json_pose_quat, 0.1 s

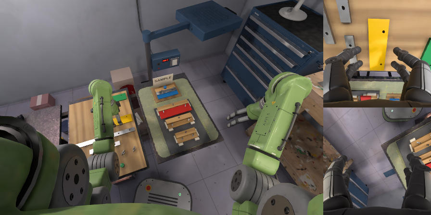R 433 -311 204, 0 0 -100, 0 100 0, 126, tips 18 -74 147, 18 74 147, -18 74 147, -18 -74 147. L 434 328 63, 0 0 -100, 87 49 0, 69, tips 19 43 146, 18 -43 147, -18 -43 147, -18 43 147. Base. Camera 100 12 784, 52 9 -85, 17 -99 0
{"right": {"position": [0.433, -0.311, 0.204], "rotation": [0.001, 0.000, -1.000, 0.000], "gripper": 0.126, "thumb": [0.018, -0.074, 0.147], "index": [0.018, 0.074, 0.147], "middle": [-0.018, 0.074, 0.147], "ring": [-0.018, -0.074, 0.147]}, "left": {"position": [0.434, 0.328, 0.063], "rotation": [0.001, 0.507, 0.862, 0.002], "gripper": 0.069, "thumb": [0.019, 0.043, 0.146], "index": [0.018, -0.043, 0.147], "middle": [-0.018, -0.043, 0.147], "ring": [-0.018, 0.043, 0.147]}, "base": [0.000, 0.000, 0.000]}

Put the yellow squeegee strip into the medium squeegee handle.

{"left": {"position": [0.435, 0.329, 0.047], "gripper": 0.060, "thumb": [0.019, 0.038, 0.146], "index": [0.018, -0.038, 0.147], "middle": [-0.018, -0.038, 0.147], "ring": [-0.018, 0.038, 0.147]}}
